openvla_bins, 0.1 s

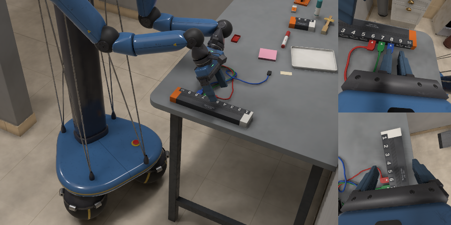R 182 -79 1718, 43 81 40, -47 58 -66, 86. L 132 -140 1850, -40 90 -18, -88 -32 35, 18. Base. Camera 1174, 1 -75 -66

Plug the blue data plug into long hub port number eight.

126 122 124 128 128 128 233 121 119 129 128 128 128 49 128 128 128
